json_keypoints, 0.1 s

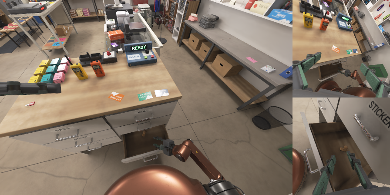R 434 -142 219, 53 43 -73, 85 -22 48, 46. L 535 227 878, 45 -60 -66, -48 -79 39, 138. Camera 268 -18 1108, 58 -14 -80, -24 -97 0
{"right": {"points": [370.5, -193.2, 306.7, 406.4, -134.7, 202.9, 461.9, -149.1, 234.7]}, "left": {"points": [480.8, 298.4, 957.1, 497.0, 164.3, 908.2, 572.9, 288.8, 847.3]}}

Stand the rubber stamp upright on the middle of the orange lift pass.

{"right": {"points": [418.0, -177.3, 276.4, 457.5, -119.4, 172.5, 516.8, -140.3, 208.6]}, "left": {"points": [481.1, 298.9, 957.0, 497.2, 164.7, 908.1, 573.2, 289.2, 847.2]}}
